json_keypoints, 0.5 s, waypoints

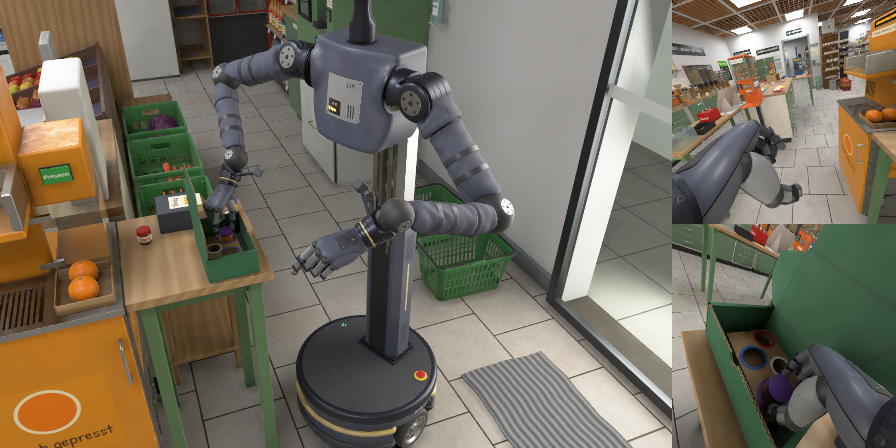R 381 -251 53, 8 15 -98, 97 20 11, 29, tips 15 16 124, 15 76 126, 7 45 62, -10 43 56, -22 42 51. L 520 281 262, 26 -51 -82, -94 5 -33, 37, tips 15 -11 125, 15 -83 125, 6 -44 75, -10 -40 67, -22 -39 60. Base. Camera 1190 1035 1017, -60 -60 -54, -70 71 -1
{"right": {"points": [371.5, -269.7, 171.3, 356.8, -256.0, 50.5, 404.9, -246.2, 55.8], "thumb": [15.0, 15.9, 124.2], "index": [15.1, 75.7, 125.6], "middle": [6.6, 44.9, 62.3], "ring": [-10.0, 43.1, 55.8], "little": [-21.8, 41.7, 51.0]}, "left": {"points": [488.4, 342.7, 360.6, 492.5, 282.9, 252.8, 546.7, 280.1, 271.7], "thumb": [15.2, -10.7, 124.6], "index": [15.2, -82.6, 125.3], "middle": [6.0, -43.6, 74.7], "ring": [-9.9, -40.2, 66.6], "little": [-21.6, -39.0, 59.9]}, "base": [0.0, 0.0, 0.000]}

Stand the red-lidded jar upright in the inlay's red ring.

{"right": {"points": [360.1, -291.6, 250.4, 339.7, -273.6, 130.1, 396.4, -264.8, 135.6], "thumb": [15.0, 10.1, 124.2], "index": [15.2, 83.4, 125.6], "middle": [6.6, 43.9, 73.4], "ring": [-9.8, 40.8, 64.7], "little": [-21.6, 39.4, 57.3]}, "left": {"points": [488.4, 342.7, 360.6, 492.6, 282.9, 252.8, 546.5, 280.1, 271.6], "thumb": [15.3, -10.3, 124.6], "index": [15.4, -82.9, 125.2], "middle": [6.0, -43.7, 74.8], "ring": [-10.0, -40.6, 65.9], "little": [-21.0, -39.7, 59.3]}}
